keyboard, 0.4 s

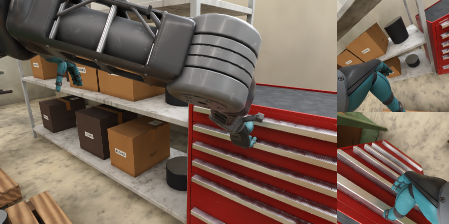R 296 301 715, 65 0 76, 0 100 0, 60, tips 15 10 125, 21 84 126, 4 84 125, -12 85 122. L -392 166 856, 0 100 0, -33 0 -94, 96, tips 15 12 123, 21 -106 124, 4 -106 125, -13 -107 122. Base. Camera 1210, 0 31 95, 100 1 0

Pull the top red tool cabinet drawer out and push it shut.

R> d22 r6 w27 x10 thumb 0 5 0 index 0 -4 0 middle 0 -6 0 ring 0 -6 0
